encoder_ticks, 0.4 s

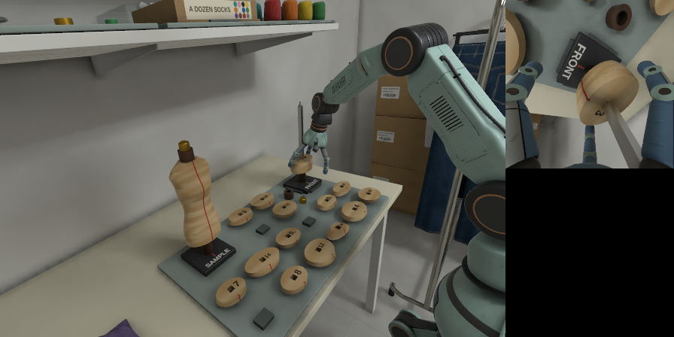R joints 15 24 89 15 42 -34, 571 -123 125, 28 5 -96, 94 16 29, 142, tips 0 -78 147, 69 40 147, -68 40 147. Torso joints 156. Base. Camera -63 650 569, 72 -55 -41, -64 -76 -10
2220,2321,3059,2215,2523,1666,142,0,-78,147,69,40,147,-68,40,147,156,0,0,2048

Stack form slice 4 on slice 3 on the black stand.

2230,2285,3117,2227,2507,1639,141,0,-78,147,68,39,147,-69,39,147,156,0,0,2048
